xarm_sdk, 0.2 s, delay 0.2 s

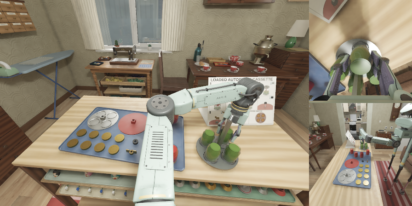R 682 -318 89, -7 5 -100, -58 -81 -1, 56. Base. Camera 244 6 559, 82 6 -57, 7 -100 0
arm.set_servo_cartesian([682.2, -317.7, 89.0, -179.7, 4.9, -35.4])
arm.set_gripper_position(399)
base.move(0.0, 0.0, 0.0)

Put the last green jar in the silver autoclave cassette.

arm.set_servo_cartesian([681.3, -318.0, 69.9, -179.7, 4.9, -35.4])
arm.set_gripper_position(333)
base.move(-0.1, -0.1, 0.0)
